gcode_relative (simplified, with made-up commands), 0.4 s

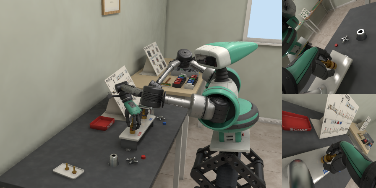R 488 -102 109, 0 0 -100, 65 -76 0, 34, tips 15 22 124, 24 72 126, 6 71 126, -10 40 66, -21 39 59. L 494 107 110, 0 0 -100, 87 -49 0, 34, tips 15 -22 124, 23 -71 125, 6 -72 125, -10 -40 66, -22 -39 60. Base. Camera -2 1510 812, 29 -90 -33, -95 -31 2

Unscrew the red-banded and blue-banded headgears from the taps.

T1 G91 G1 X-0.2 Y-0.9 Z0.3 A0.0 B-0.1 C1.4 S23.0
T1 M100 (thumb) -0.1 5.7 0.0
T1 M100 (index) 0.0 -6.8 -0.6
T1 M100 (middle) 0.6 -3.8 -0.4
T2 G91 G1 X-0.7 Y0.3 Z-0.3 A0.1 B0.1 C1.5 S24.4
T2 M100 (thumb) -0.2 -4.9 0.0
T2 M100 (index) 0.0 5.0 0.0
T2 M100 (middle) 0.0 4.0 -0.4
